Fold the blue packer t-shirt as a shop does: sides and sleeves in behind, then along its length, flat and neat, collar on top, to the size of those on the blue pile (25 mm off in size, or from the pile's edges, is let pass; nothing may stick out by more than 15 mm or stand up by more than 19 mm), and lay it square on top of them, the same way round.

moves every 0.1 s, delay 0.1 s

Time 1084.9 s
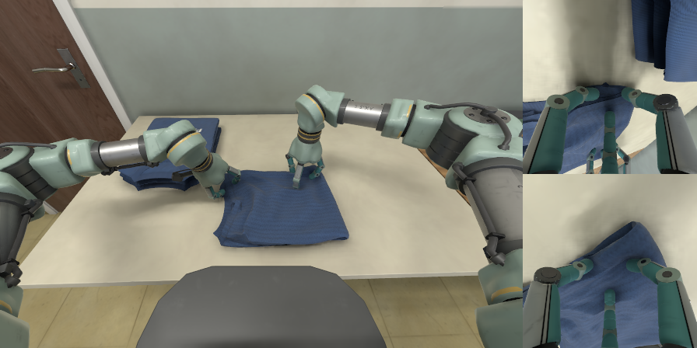C545 R534616361500600500559500419056t500464646i531518647m468518647e590550318 L474616353521591536435485574039t500528646i523487646m475486647e397562307 E500545

R508499501 Li506497502
R507500501 L501502499
R507500501 Li506497503
R507500501i502500500 Li506497503
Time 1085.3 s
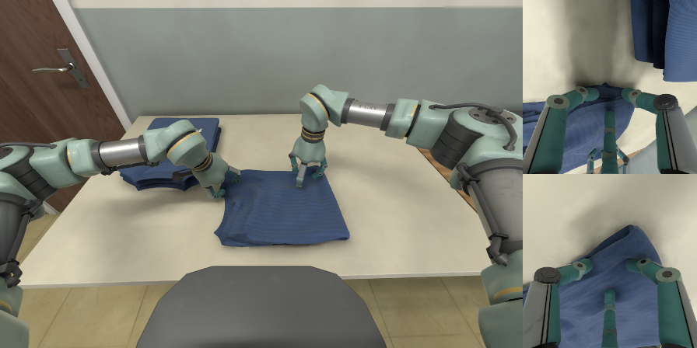C545 R536616361500600500559500419056t500464646i531518646m468518647e591550317 L474616353521591536435485574040t500528646i523486646m475486647e397562307 E500545

R507500501 L500501499
R507500501500499500500m501500500 Li507496503
R506500500 L500502499
R505499500 Li508496503
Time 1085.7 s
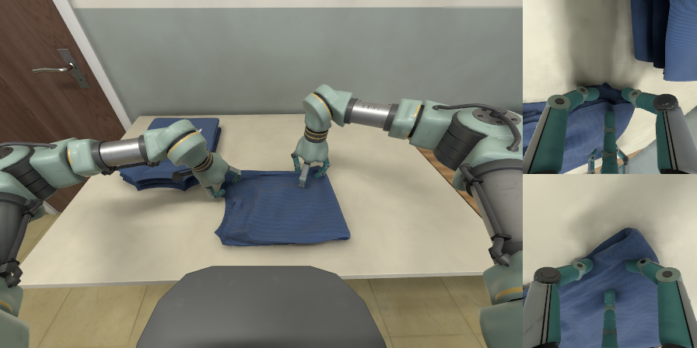C545 R539616362500600500559500419056t500464646i530517646m468518647e592550317 L474616353521591536435485574039t500528646i523487646m475486647e397562307 E500545

hold
Ri503502501 L500502499
Rm501500500
Ri503502501
Li509495502
